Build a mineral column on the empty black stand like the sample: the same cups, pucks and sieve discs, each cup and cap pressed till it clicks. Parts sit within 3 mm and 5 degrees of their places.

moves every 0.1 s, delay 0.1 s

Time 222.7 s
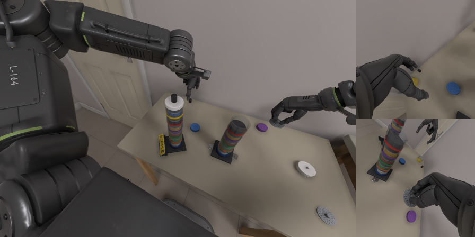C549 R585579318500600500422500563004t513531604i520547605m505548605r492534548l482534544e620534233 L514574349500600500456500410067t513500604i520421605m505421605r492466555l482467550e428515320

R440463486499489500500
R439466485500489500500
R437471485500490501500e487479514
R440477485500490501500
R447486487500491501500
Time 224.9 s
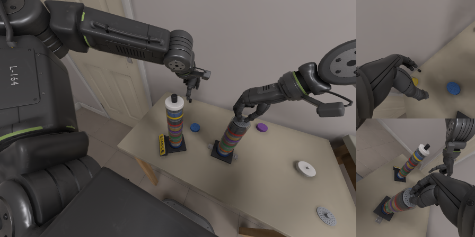C549 R549569309500600500410500544004t513531605i520547605m505548605r491535547l482535543e614525241 L514574349501600500456500410067t513500604i520421605m505421605r492466555l482467550e428516320

R499506499e499499501
hold
hold
R500500499
hold
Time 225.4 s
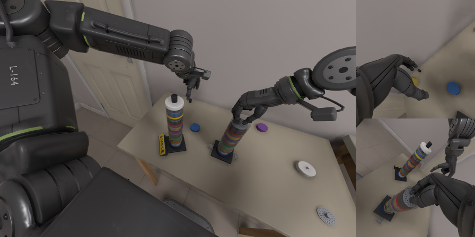C549 R548571309500600500410500544004t513531605i520547605m505548605r491535547l482535543e613525241 L514574349501600500456500410067t513500604i520421605m505421605r492466555l482467550e428516320

hold
R500499499t500506498i499496499m500496499
R500498499t500501500i500499500m500499500
Rt500499500i500501500m500501500
R499497499t500499500i500502500m500502500
Rt500498499i500502499m500502499
Rt500498500i500503500m500503500
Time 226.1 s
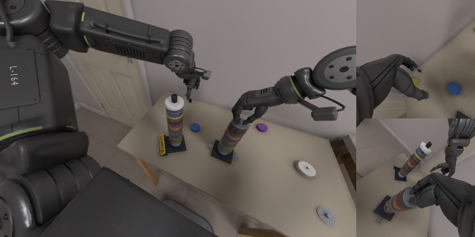C549 R548571309500600500410500544008t513529605i520549606m505550606r491535547l482535543e613525241 L514574349501600500456500410067t513500604i520421605m505421605r492466555l482467550e428516320

Rt500497500i500503500m500504500
Rm500502500r500500501l500499502
Rr500499505l500498504
Rl500500503
R501496499l501500502 L498501503i500499500m500499500
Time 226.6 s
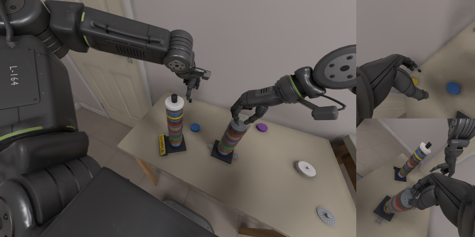C549 R548571309500600500410500544014t513526605i520552606m505553605r491534550l481533546e613525241 L514574349501600500456500410067t513500604i520421605m505421605r492466555l482467550e428516320

R502488499500501501500r500500502l501500501 L496503509
R508484503500505501500l500500502 L492509520500500501500
R517484508500511501500r500500502 L488516530e494523510
R528490514500517500500 L485524539
R536496517500521500500r500500502l501500501 L483531545
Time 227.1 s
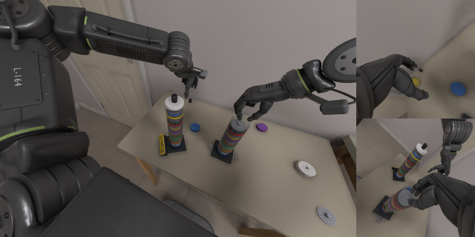C549 R552566311499600500413500550014t513526605i520552606m505553605r491534554l481534548e614524239 L511577356500600500456499410068t513500604i520420606m505420605r492466555l482467550e427521322

R541501519500523500500e504498489 L481536548e494534512
R542506519500524500500 L481538549e496534512
R538512518500523499500l500499501 L480540549e499531511
R531517514500520499500 L480541549e504526510
R522518510501516499500 L482539545
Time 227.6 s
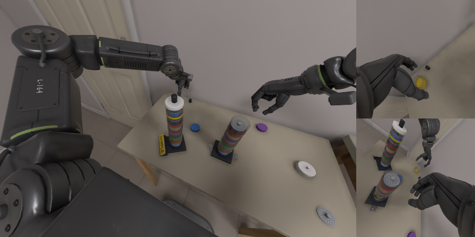C549 R567568319499600499434500575014t513526605i520552606m505553605r491534555l482533550e615523235 L504592376500600499456499410068t513500604i520420606m505420605r492466555l482467550e425533326

R513516505501512499500 L485535538
R506512501 L489528527
R502506499500504500500 L493522517
L496515508
L499509503
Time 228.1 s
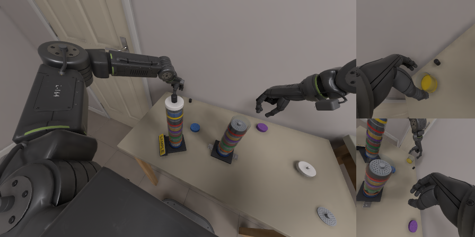C549 R572574321500600500444500583014t513526605i520552606m505553605r491534555l482533550e616524234 L499605389500600499456499410068t513500604i520420606m505420605r492466555l482467550e428540329

L499505500
hold
L500500499
hold
hold
L500512499t500494500i500504500m500505500
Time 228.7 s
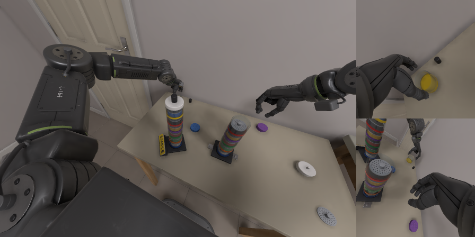C549 R572574321499600500445500583014t513526605i520552606m505553605r491534555l482533550e616524234 L499607390500600500456500410068t513500604i520420606m505420605r492466555l482467550e428540329

L500524499
L500528499500499499500t500494500i500504500m500505500
L500522499t500495500i500504500m500505500
L500512499t500495500i500504500m500505500
L500505499501500500500t500495500i500504500m500505500
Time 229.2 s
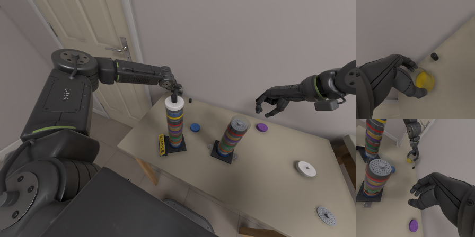C549 R572574321500600500445500583014t513526605i520552606m505553605r491534555l482533550e616524234 L499615390500600500456500410054t513493604i520426605m505427605r492466555l482467550e429544330

Lt499500500i500504500m500499500
Lt500493500m500503500
Lt502475496i499511499m500512498r500500498l500499499
Lt504460489i498519498m499520495l501500498
Lt504456485i498522497m499522494r500500497l501500498
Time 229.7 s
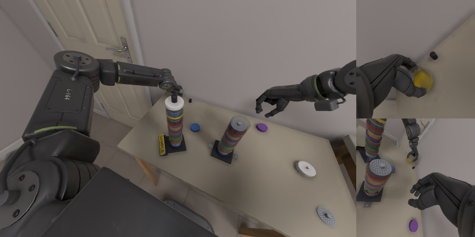C549 R572574321499600500445500583014t513526605i520552606m505553605r491534555l482533550e616524234 L499615390500600501456501410050t513491604i520429605m505429605r492466554l482467549e429545330

L499500499t504456484i498524496m499524493l501500498
Lr500500498l500500498
Lr500500498l500500498
Lr500500498l500500498
hold
L501496497r500500498l500499498
L502489494
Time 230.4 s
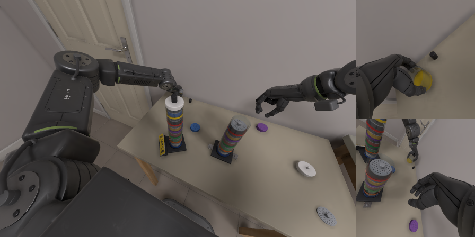C549 R572574321499600500445500583014t513526605i520552606m505553605r491534555l482533550e616524234 L499615390500600500456501410048t513490604i520429605m504429605r492467550l482467545e429544330

L507479487499500500500
L513469477r500499499l500499499
L520461467
L524456460
L527454455e505475496
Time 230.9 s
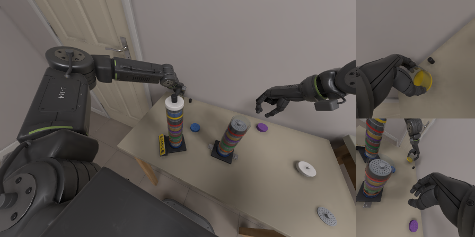C549 R572574320500600500445500583014t513526605i520552606m505553605r491534555l482533550e616524234 L503606382500600500456500410048t513490604i520429605m504429605r492466548l482465543e428539329

L528453453t503457484m501524493r499499499
L529454452
L529455451
L530456450
L530458449e522471496
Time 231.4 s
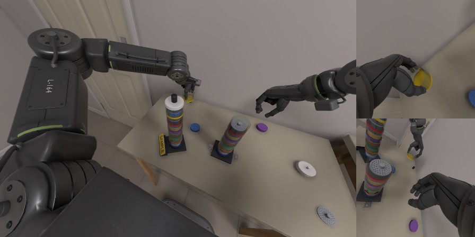C549 R572574321499600500445500583014t513526605i520552606m505553605r491534555l482533550e616524234 L515587364500600500456500410048t512490604i521429605m505429605r491465547l482465543e431529327

L531459448e526469495
L531460447e529466492
L532462446e532461487
L532464445e536454480
R499499499 L532467445e538453475
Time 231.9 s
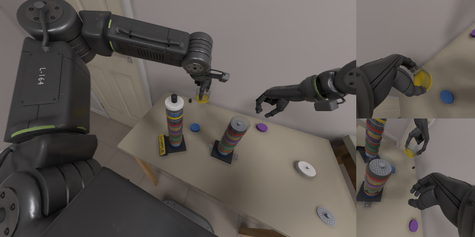C549 R572574321499600500445500583014t513526605i520552606m505553605r491534555l482533550e616524234 L527571343500600500456500410048t512490604i521429605m506429605r491465547l482465543e443514323

L533469444e539454470
L533473443e540459468
L534476442e541464467
L532482445e540467465
L528490451e536475468
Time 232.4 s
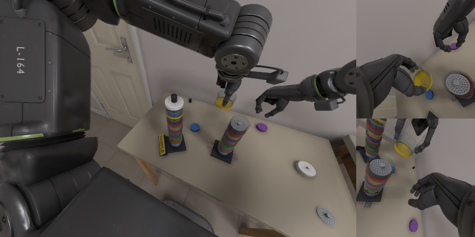C549 R572574321499600500445500583014t513526605i520552606m505553605r491534555l482533550e615524234 L541560321500600500456500410048t512490604i521429605m506429605r491465547l482465543e459497310

L521498463e529485477
L512505477e519494488
L505509489
L500508496
L499506499t505457483i497524495r500499499
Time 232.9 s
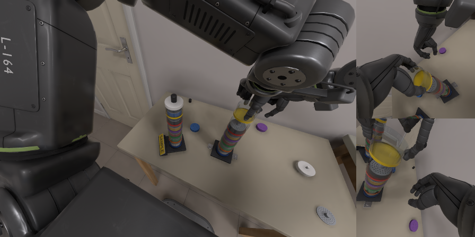C549 R572574321499600500445500583014t513526605i520552606m505553605r491534555l482533550e615524235 L548560309500600500456500410048t512490604i521429605m506429605r491465547l482465543e467493304

hold
hold
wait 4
L498499500
L497499500
hold
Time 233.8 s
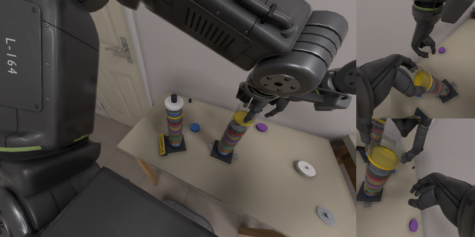C549 R572574321499600500445500583014t513526605i520552606m505553605r491534555l482533550e615524234 L548562309500600499456499410048t513490604i520429605m505429605r491464547l482465543e467494304

hold
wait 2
L499501499501501500500
L500504499
L500507499
L499508499
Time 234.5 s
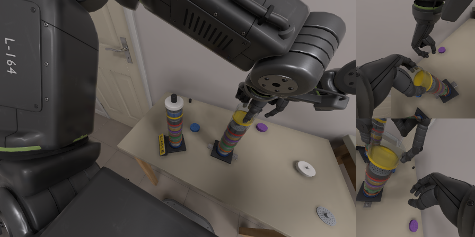C549 R572574321499600500445500583014t513526605i520552606m505553605r491534555l482533550e615524234 L548562309500600500456500410048t513490604i520429605m505429605r491464547l482465543e467494305

L499508499
L498507499
hold
hold
hold
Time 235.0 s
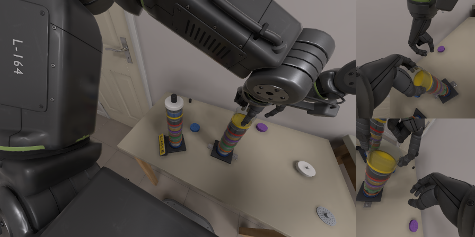C549 R572574321499600500445500583014t513526605i520552606m505553605r491534555l482533550e615524234 L548565309500600500456500410048t513490604i520429605m505429605r491464547l482465543e468494305

L499501500
L499502500
L499503500
L499504500
L499505500
L499506500
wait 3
L499507500
L499508500
L499509500
L499510500
L499511500
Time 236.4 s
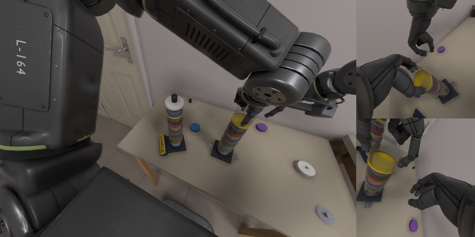C548 R572574321499600500445500583014t513526605i520552606m505553605r491534555l482533550e616524235 L549566310501600501456501410048t513491604i520430605m505430604r491464547l482465543e469495306

L499512500
L499513500
L498514500
hold
L498512500
L499505500
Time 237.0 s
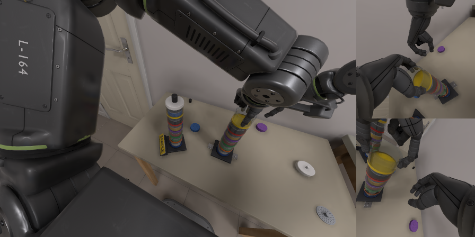C548 R572574321499600500445500583014t513526605i520552606m505553605r491534555l482533550e616524236 L549566310501600501456501410048t513491604i520430605m505430604r491464547l482465543e469495307

L499499500
L499498500
hold
hold
hold
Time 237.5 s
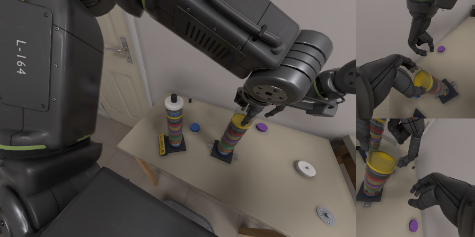C549 R572574321499600500445500583014t513526605i520552606m505553605r491534555l482533550e615524235 L548565309500600500456500410048t513491604i520430605m505430605r491464547l482465543e468495306

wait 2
L499499499t502476496i499511499m500512498
L499497499t500499500i500501500m500501500
Lt500501500i500499500m500499500
Lt500501500i500499500m500499500
Lt500501500i500498500m500498500
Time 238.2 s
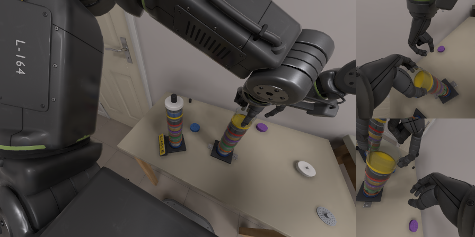C549 R572574321499600500445500583014t513526605i520552606m505553605r491534555l482533550e615524234 L548565309500600500456500410053t513494604i520428605m505428605r491464547l482465543e468495305

Lt500501500i500498500m500498500
Lt500508499i500492500m500492500r500501503l500500502
Lt500508500i499491500m500490500l500501503
Lt500505500i499495500m500494500r500501505l500502505
Lt500501501i500501500m500499500
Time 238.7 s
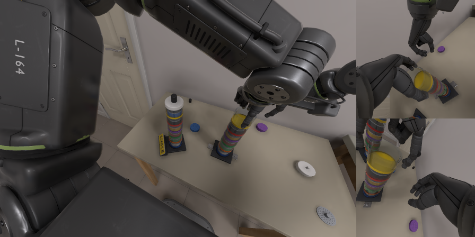C549 R572574321499600500445500583014t513526605i520552606m505553605r491534555l482533550e615524234 L548565309500600500456500410070t513502604i520419605m505418605r491465550l482466546e468495305

R502499501 L499495499t500496501i500501500r500501505l501501504
R507497505501500499500 L498486499t500488501i500504501m500505500r500500503l501500502e496496496
R515495510 L500477505500503500500t500498500i500502500m500502500r500500502e491497499
R523493516 L502472515500508500500t500496500i500503500m500503500e486502506
R521494514 L505471527500515500500t500503499i500500499e483510515
